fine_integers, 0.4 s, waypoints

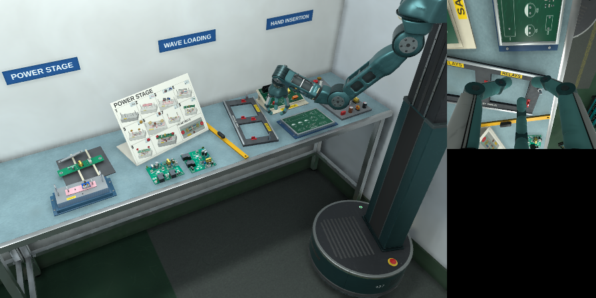R 464 -287 125, 1 0 -100, 22 97 0, 41, tips 0 -28 152, 25 14 153, -25 14 153. Base. Camera 947 1234 1145, -11 -77 -62, -99 15 -1
46376,-28705,12454,3508,31167,18,4055,0,-2841,15232,2494,1440,15270,-2470,1426,15273,0,0,0

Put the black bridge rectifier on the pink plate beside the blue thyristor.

46343,-28782,12391,3577,31163,25,4011,0,-2815,15190,2483,1434,15275,-2460,1421,15278,4052,-439,-2269
